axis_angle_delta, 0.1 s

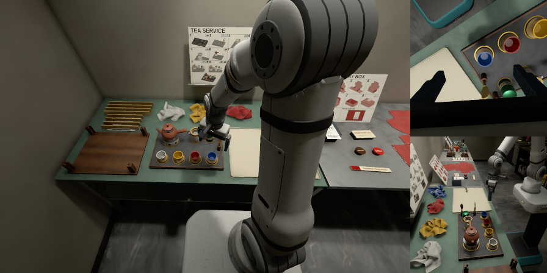R 435 126 224, 0 0 -100, 43 90 0, 110. Base. Camera -1 152 806, 63 1 -78, 2 -100 0

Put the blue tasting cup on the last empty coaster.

position: -0.4 0.0 -0.7; rotation: -0.20 0.98 0.02 0.5
base: 0.0 0.0 0.0
